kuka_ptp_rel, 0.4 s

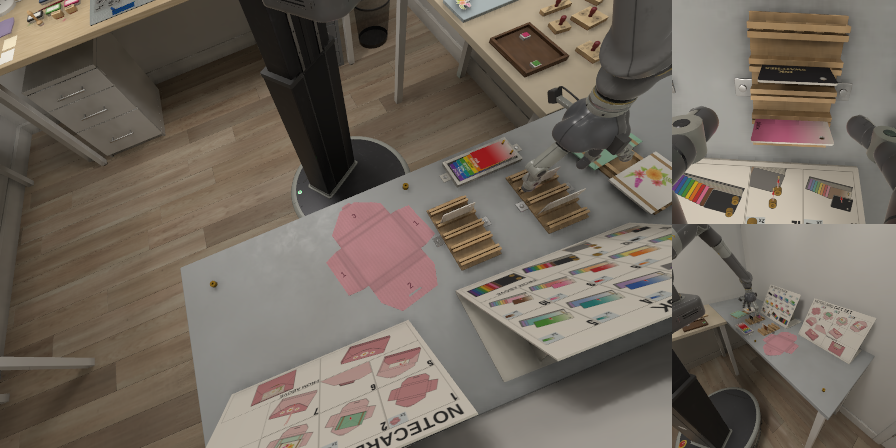R joints -14 60 -23 91 24 37 -91, 667 -47 901, 7 -5 -100, 57 82 -1, 105, tips 0 -66 176, 30 124 157, 0 63 178, -30 125 157. Torso joints 925. Base. Camera 562 -574 1516, -35 26 -90, 81 57 -16

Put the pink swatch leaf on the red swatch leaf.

PTP_REL {A1 -2.35, A2 -0.05, A3 -1.41, A4 1.14, A5 2.99, A6 -10.57, A7 4.14}
GRIP(105.5)
